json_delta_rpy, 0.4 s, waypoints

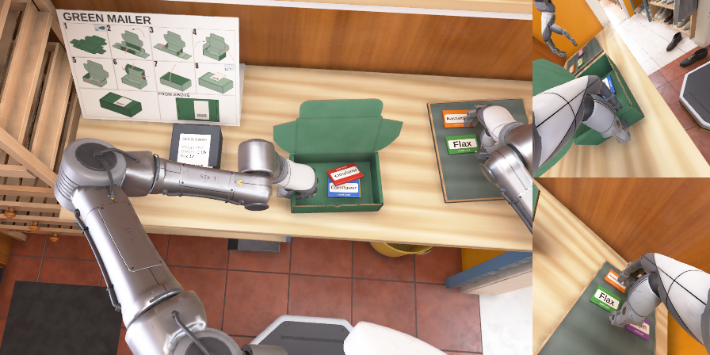R 665 -321 97, 0 0 -100, 99 15 0, 63, tips 12 11 134, 25 90 136, 7 90 135, -11 91 131. L 504 106 38, -1 9 -100, -10 99 9, 0, tips 17 -35 122, 20 -55 123, 7 -48 68, -11 -47 61. Base. Camera 128 144 1246, 33 3 -94, 7 -100 -1

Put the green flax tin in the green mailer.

{"right": {"position": {"x": 10.4, "y": 13.2, "z": -49.3}, "grip": 0.51, "thumb": {"thumb_x": 0.4, "thumb_y": 9.7, "thumb_z": -0.9}, "index": {"index_x": 0.0, "index_y": -5.5, "index_z": -1.0}, "middle": {"middle_x": 0.0, "middle_y": -4.1, "middle_z": -1.0}, "ring": {"ring_x": 0.0, "ring_y": -2.8, "ring_z": 0.0}}, "left": {"position": {"x": 0.2, "y": 0.2, "z": -0.1}, "rotation": {"roll": 0.2, "pitch": 0.0, "yaw": 0.0}, "thumb": {"thumb_x": -1.0, "thumb_y": -22.0, "thumb_z": -9.0}, "index": {"index_x": 4.1, "index_y": 20.2, "index_z": -14.3}, "middle": {"middle_x": 0.0, "middle_y": 0.0, "middle_z": -0.1}, "ring": {"ring_x": 0.0, "ring_y": 0.8, "ring_z": 0.4}}}
